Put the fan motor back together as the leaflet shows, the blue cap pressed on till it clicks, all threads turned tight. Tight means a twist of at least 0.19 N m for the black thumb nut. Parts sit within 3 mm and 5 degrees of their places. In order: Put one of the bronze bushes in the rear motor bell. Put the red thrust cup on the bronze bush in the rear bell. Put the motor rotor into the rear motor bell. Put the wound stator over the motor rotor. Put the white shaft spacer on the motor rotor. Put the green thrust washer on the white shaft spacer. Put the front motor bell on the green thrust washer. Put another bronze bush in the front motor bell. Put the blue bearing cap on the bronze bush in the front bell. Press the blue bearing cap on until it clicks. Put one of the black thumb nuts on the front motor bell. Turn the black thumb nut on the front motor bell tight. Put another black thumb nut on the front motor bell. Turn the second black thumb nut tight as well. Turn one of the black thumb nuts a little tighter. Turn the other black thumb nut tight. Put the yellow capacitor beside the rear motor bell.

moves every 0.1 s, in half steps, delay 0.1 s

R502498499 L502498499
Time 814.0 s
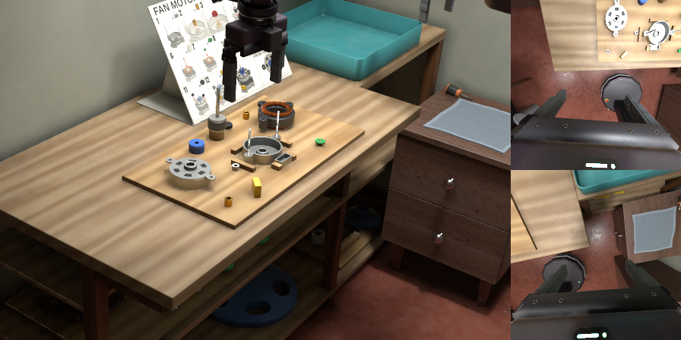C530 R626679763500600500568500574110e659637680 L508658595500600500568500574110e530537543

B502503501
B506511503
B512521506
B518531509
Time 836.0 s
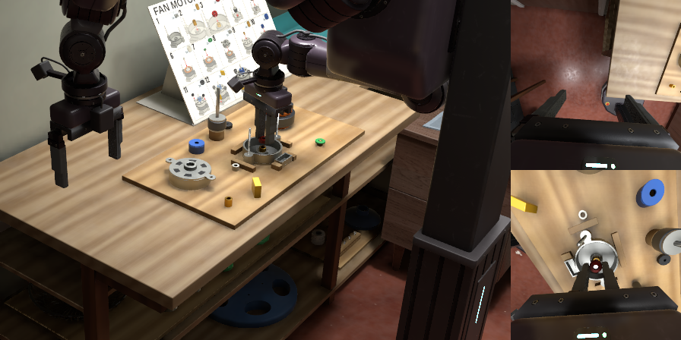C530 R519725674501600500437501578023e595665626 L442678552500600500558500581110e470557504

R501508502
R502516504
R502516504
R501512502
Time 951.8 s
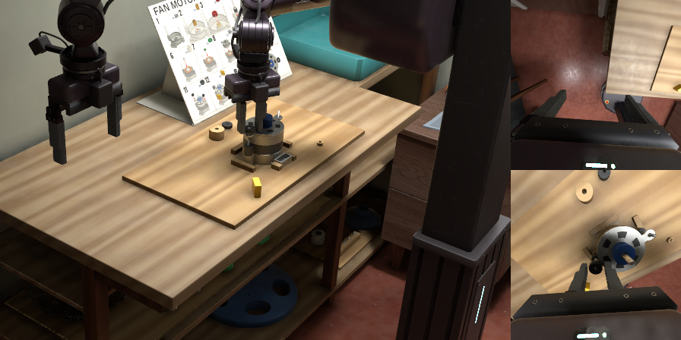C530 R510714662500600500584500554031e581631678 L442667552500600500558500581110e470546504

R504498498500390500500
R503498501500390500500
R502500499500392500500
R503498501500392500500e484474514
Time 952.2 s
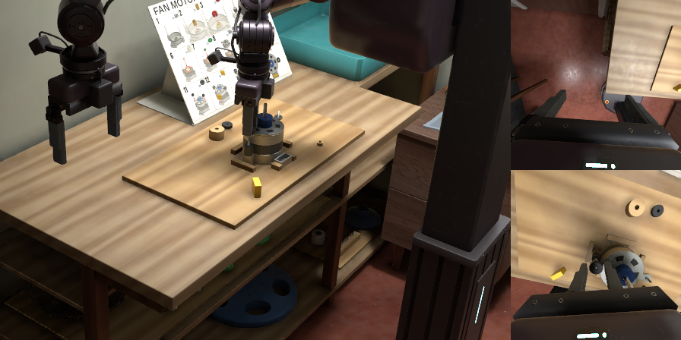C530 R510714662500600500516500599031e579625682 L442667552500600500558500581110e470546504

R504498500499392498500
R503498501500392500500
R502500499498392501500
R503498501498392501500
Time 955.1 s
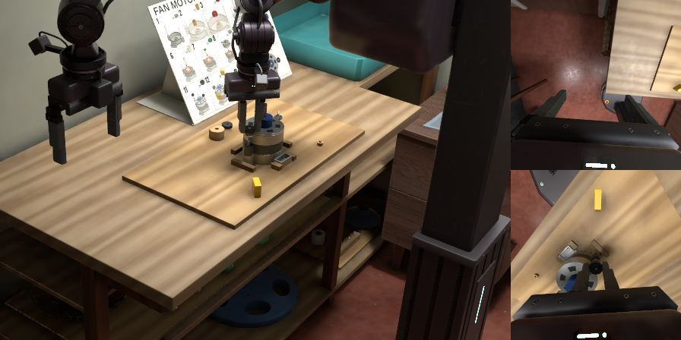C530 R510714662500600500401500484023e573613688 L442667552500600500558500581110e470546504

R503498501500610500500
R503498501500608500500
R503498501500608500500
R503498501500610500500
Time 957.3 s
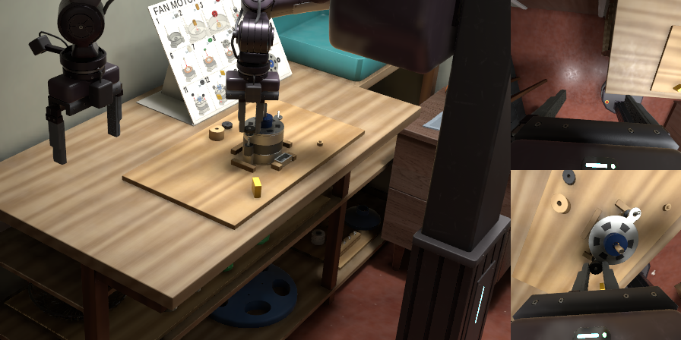C530 R510714662500600500600500505023e582633676 L442667552500600500558500581110e470546504

hold
R502500499500496500500
R502498499500462500500
R502498499500418500500
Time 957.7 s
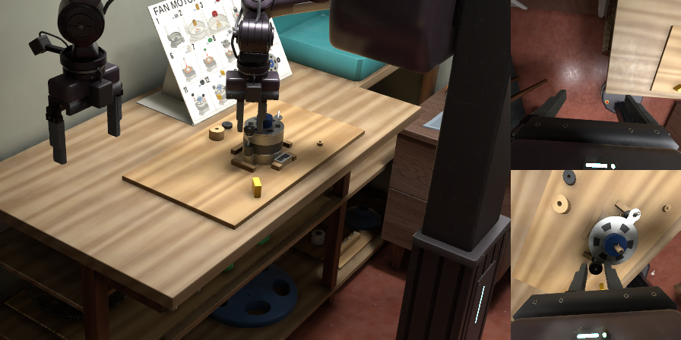C530 R510714663500600500600500507031e582633676 L442667552500600500558500581110e470546504

R503498501500396500500
R504500498500392500500
R502498499498392501500
R503498501498392501500
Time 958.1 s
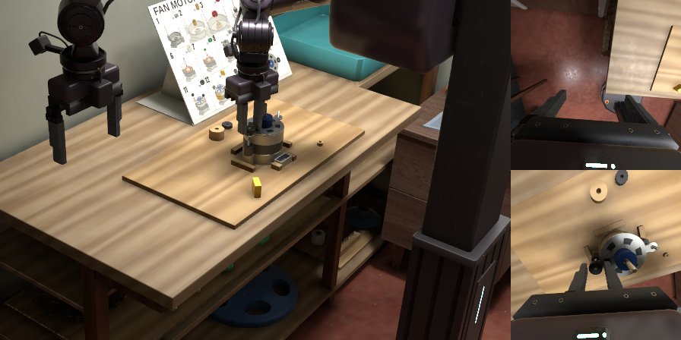C530 R510714663500600500578499563031e581630679 L442667552500600500558500581110e470546504

R503498501500392500500
R504498498500392500500
R502498499500392500500e484474514
R502500499500392500500
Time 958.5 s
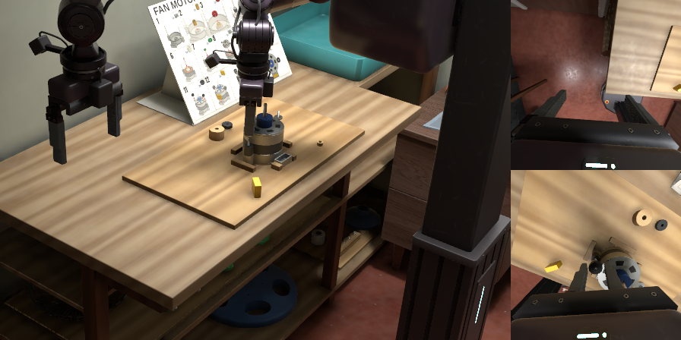C530 R510714662500600500496500600031e579625682 L442667552500600500558500581110e470546504

R503498501500390500500
R504498500500390500500
R503498501500392500500
R502500499498392501500
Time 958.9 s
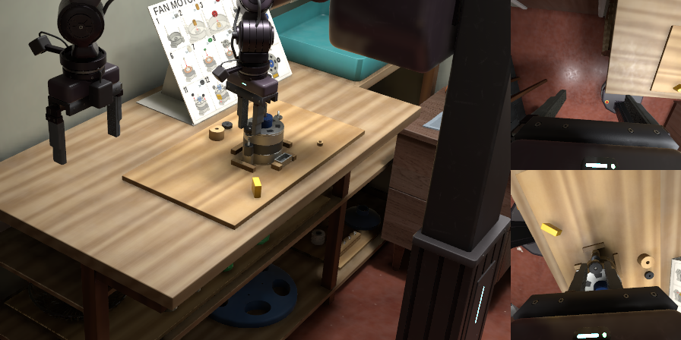C530 R510714662501600500423500563031e576620685 L442667552500600500558500581110e470546504

R502498499498392501500
R503498501500392500500
R502498499500392500500e480474509
R502498499500390500500
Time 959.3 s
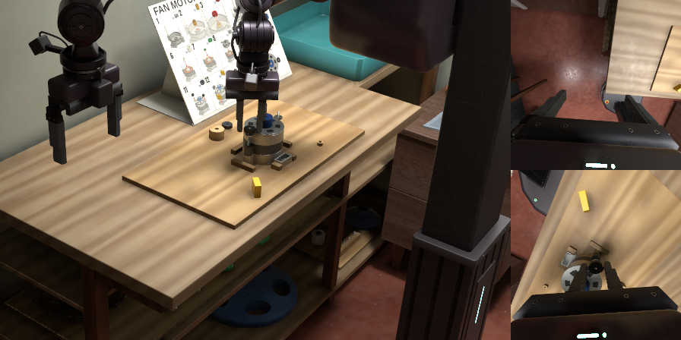C530 R510714663501600500401501486031e574616687 L442667552500600500558500581110e470546504

R503498501500390500500
R503500501498394501500
R502500499498430501500
R502498499501474502500
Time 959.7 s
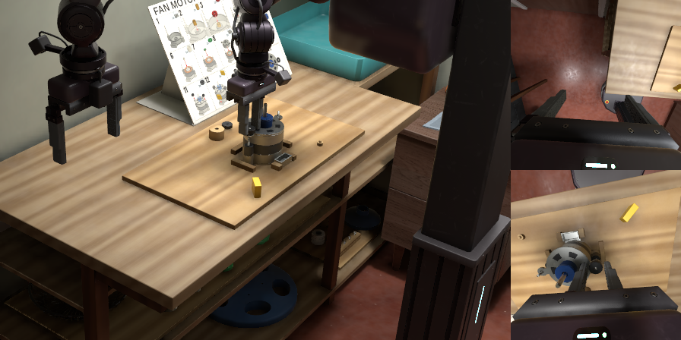C530 R510714663501600500436501423031e571610689 L442667552500600500558500581110e470546504

hold
R504498500500500500500
R504500500500500500469
hold
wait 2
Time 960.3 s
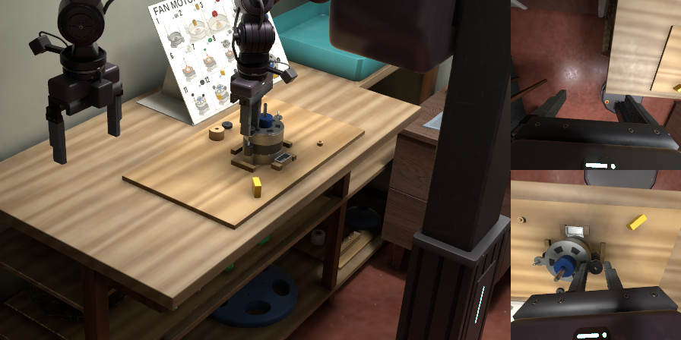C530 R510714662500600500454500411031e570610689 L442667552500600500558500581110e470546504

hold
hold
R503498501500504500500
R502498499500538500500
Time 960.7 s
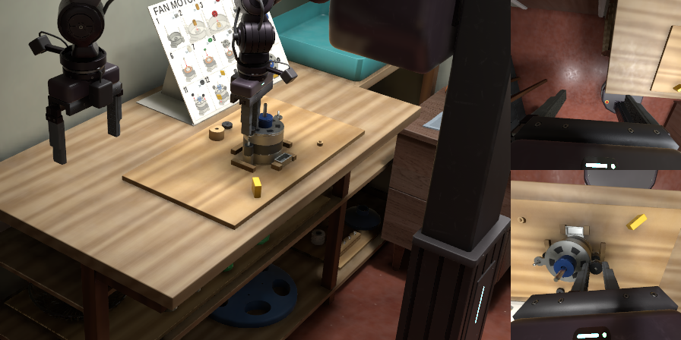C530 R510714662500600500454500411023e570610689 L442667552500600500558500581110e470546504

R502498499500582500500
R502498499500602500500
R503498501500608500500e507518492
R503498501500610500500
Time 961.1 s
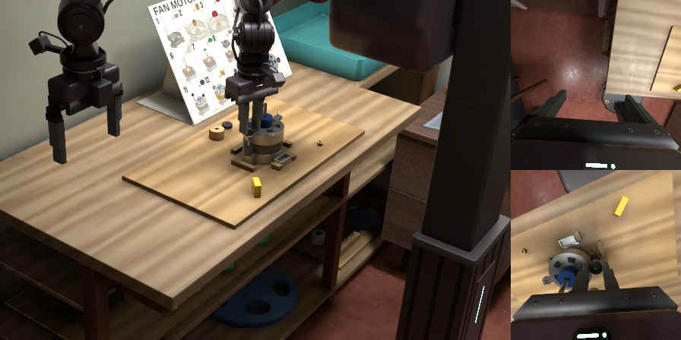C530 R510714662500600500416500445023e572613688 L442667552500600500558500581110e470546504

R503498501500608500500
R503498501500608500500
R503498501500608500500
R503498501500610500500
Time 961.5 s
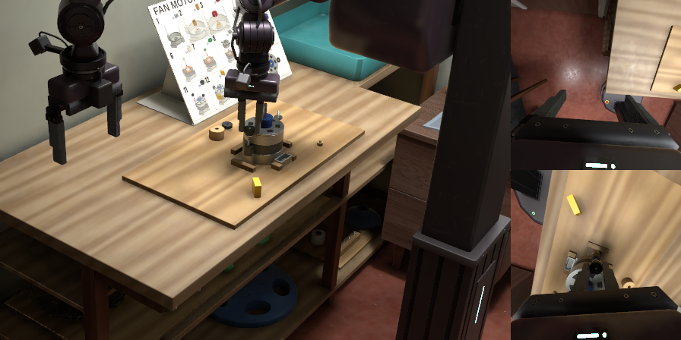C530 R510714662500600500401500515023e575618686 L442667552500600500558500581110e470546504

R503498501500608500500
R503498501500608500500
R503498501500608500500
R503498501500608500500e501516488
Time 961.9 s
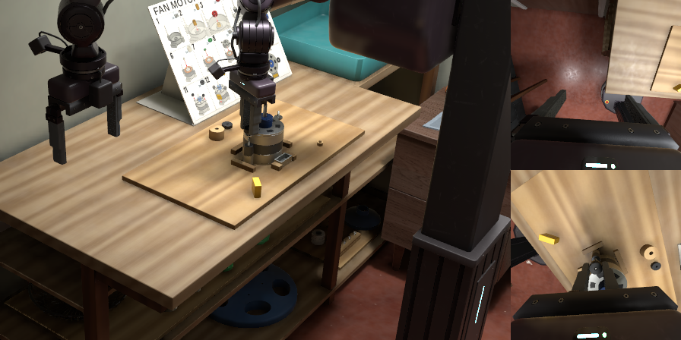C530 R510714662500600500454500589023e578623683 L442667552500600500558500581110e470546504

R503498501500610500500
R503498501502610499500
R503498501502608499500
R503498501500608500500
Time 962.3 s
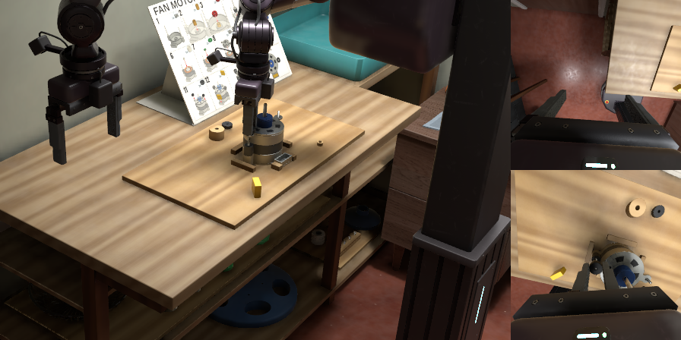C530 R510714662500600500525500597023e580627680 L442667552500600500558500581110e470546504

R503498501500608500500
R504498498500608500500
R504498498500606500500
R504498498500572500500
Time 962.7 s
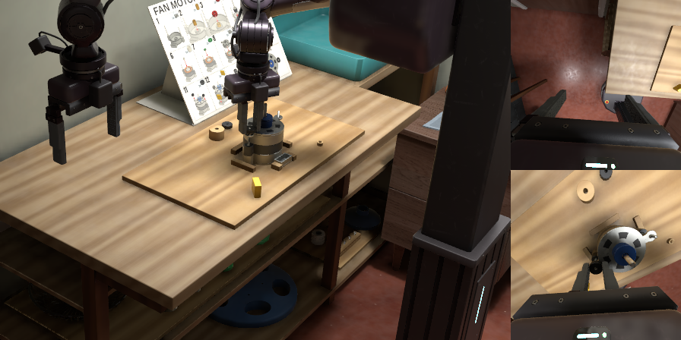C530 R510714663500600500588500547023e582632677 L442667552500600500558500581110e470546504

hold
R504498500500504500500
hold
R503498501500500500510
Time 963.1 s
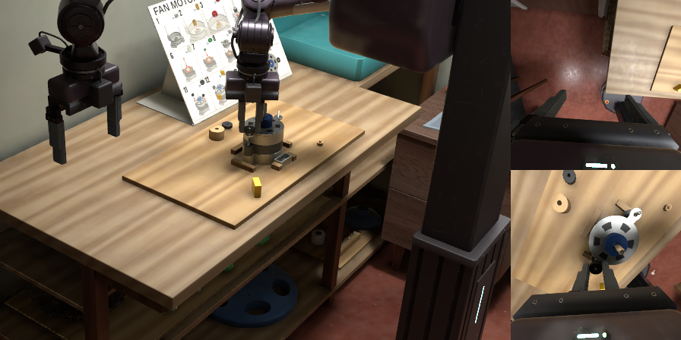C530 R510714663500600500600500506023e582634675 L442667552500600500558500581110e470546504

R502498499500500500508
hold
hold
R503498501500496500500
R503498501500462500500e492488512
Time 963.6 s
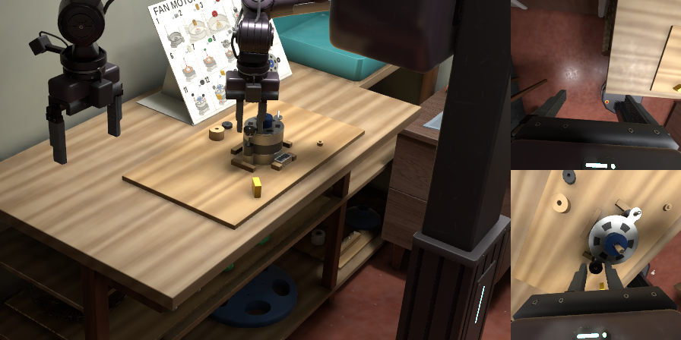C530 R510714662500600500600500506031e582634675 L442667552500600500558500581110e470546504

R503498501500420500500
R503500501500398500500
R504500498500392500500
R504498498501390502500
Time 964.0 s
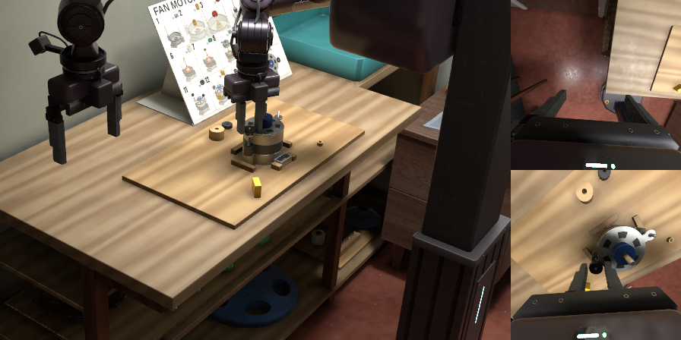C530 R510714663501600500584500554031e581631678 L442667552500600500558500581110e470546504

R503498501500392500500
R503498501500392500500
R502498499498392501500e485474515
R502498499500390500500
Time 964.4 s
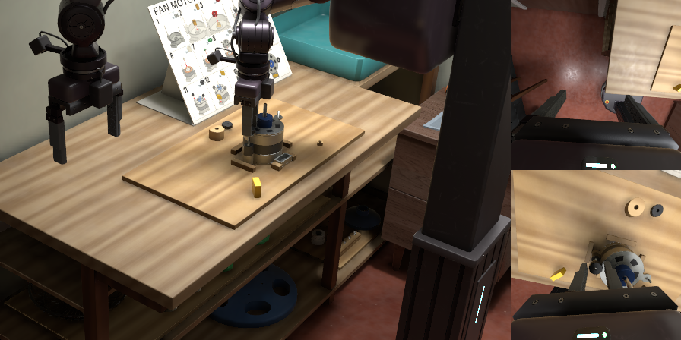C530 R510714663500600500527500596031e580627681 L442667552500600500558500581110e470546504

R503498501500392500500
R504500500500392500500
R503500501500392500500
R503498501500392500500
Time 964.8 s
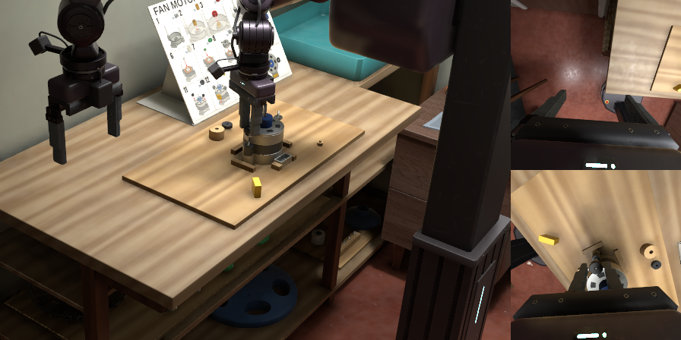C530 R510714662500600500438500578031e577621684 L442667552500600500558500581110e470546504

R502498499498392501500
R502498499500390500500
R502498499500390500500e480474509
R502498499500392500500
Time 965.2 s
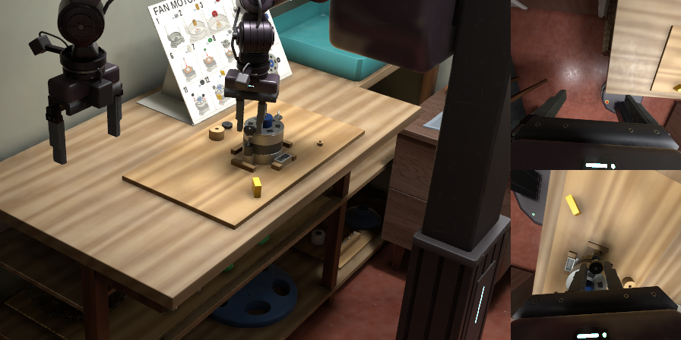C530 R510714663500600500400500506031e575617686 L442667552500600500558500581110e470546504

R503498501500392500500
R504498500498392501500
R502498499498394501500
R503500501500428500500
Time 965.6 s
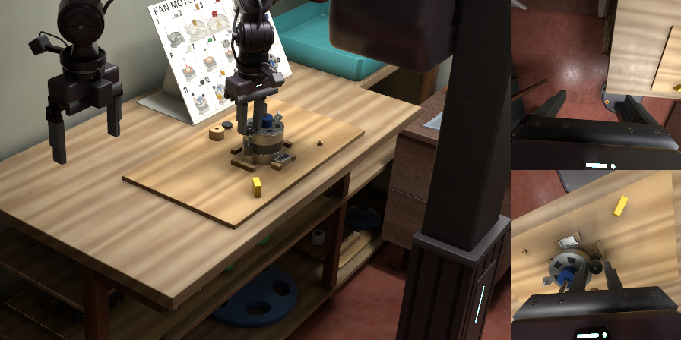C530 R510714662500600500428500430031e572612688 L442667552500600500558500581110e470546504

hold
R504498498500496500500
R504498498
R503498501500500500469
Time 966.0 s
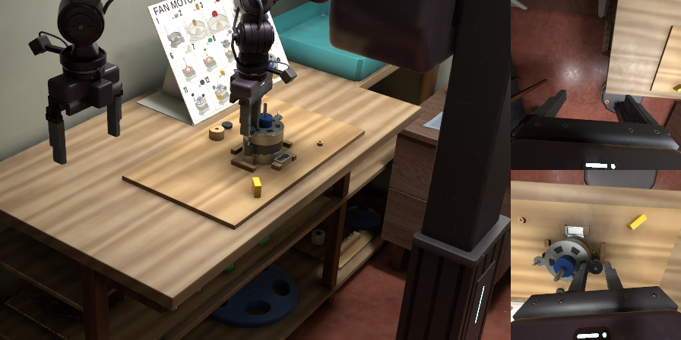C530 R510714663501600500454500411031e570610689 L442667552500600500558500581110e470546504

hold
hold
hold
hold
hold
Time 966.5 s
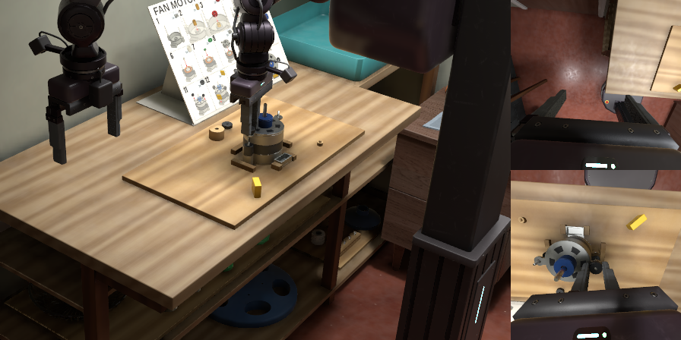C530 R510714663501600500454500411023e570610689 L442667552500600500558500581110e470546504

R502500499501504502500
R502500499501538502500
R502500499500582500500
R502500499498604501500e508518494
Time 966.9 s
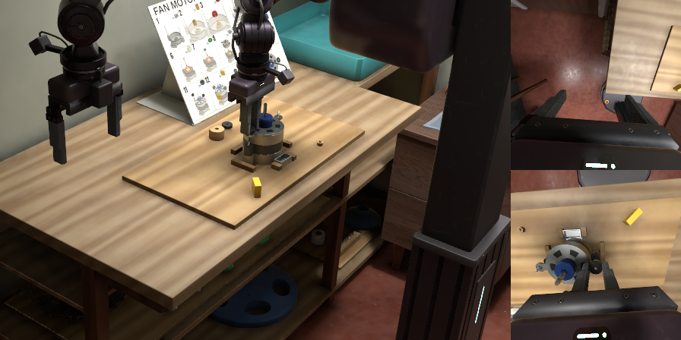C530 R510714663500600500437501423023e571611688 L442667552500600500558500581110e470546504

R502500499500608500500
R503500501500608500500
R503500501500608500500
R503500501500608500500
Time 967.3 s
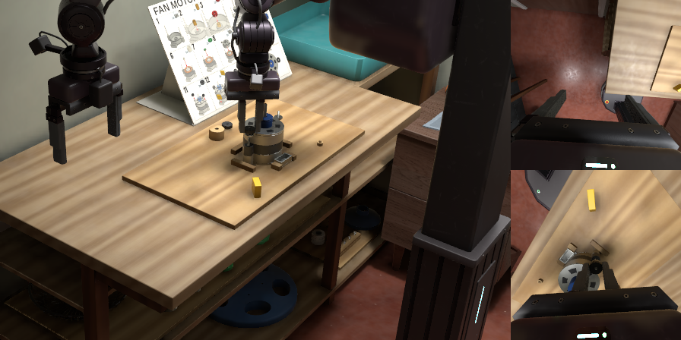C530 R510714662501600500401501484023e574615687 L442667552500600500558500581110e470546504

R503500501500610500500
R503500501500610500500
R503500501500608500500
R503500501500608500500
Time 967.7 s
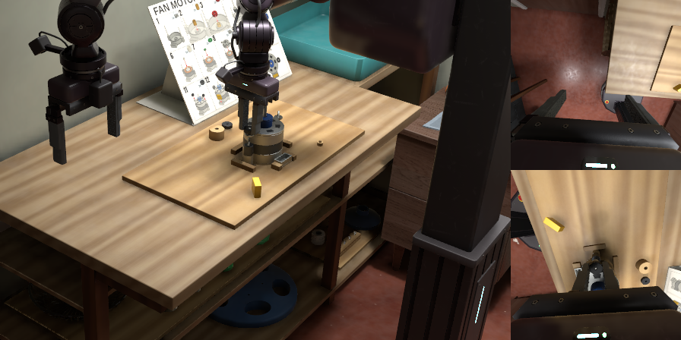C530 R510714662500600500429501570023e577620685 L442667552500600500558500581110e470546504

R504500500502610499500
R504500500502610499500e503516488
R504500498500608500500
R504500498500608500500
